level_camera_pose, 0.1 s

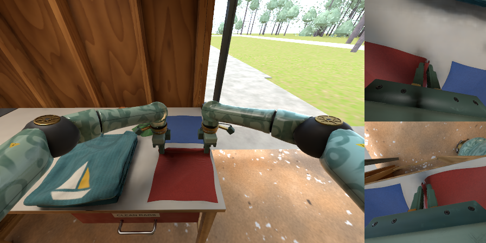R 112 460 418, 0 100 0, 0 0 -100, 10. L -95 466 420, 1 100 -1, 0 1 100, 10. Base. Head 0 36. Camera 1318, 0 58 81, 100 0 0
R528615355500600500500500400010 L476617355501600499500501600010 B500500500 E500500

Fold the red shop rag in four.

R528613354500600501500501400005 L476615354501600500500500600005
